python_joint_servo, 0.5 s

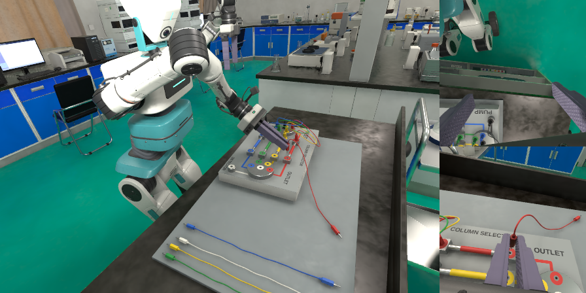R joints 118 5 -128 114 -129 76 131, 546 -61 120, 81 -14 -57, -17 -99 0, 11. L joints 158 73 -112 123 -49 115 -124, 261 320 305, 0 0 -100, 0 100 0, 128. Torso joints 303. Base. Camera 583 -778 558, -31 79 -52, 95 31 -8
right.servo_j([2.058, 0.095, -2.240, 1.995, -2.253, 1.327, 2.287])
right.gripper.move(0.011)
left.servo_j([2.752, 1.273, -1.950, 2.148, -0.850, 2.005, -2.165])
left.gripper.move(0.128)
torso.move(0.303)
base.move(0.000, 0.000, 0.000)

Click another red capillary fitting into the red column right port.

right.servo_j([2.027, 0.090, -2.259, 1.980, -2.282, 1.321, 2.301])
right.gripper.move(0.000)
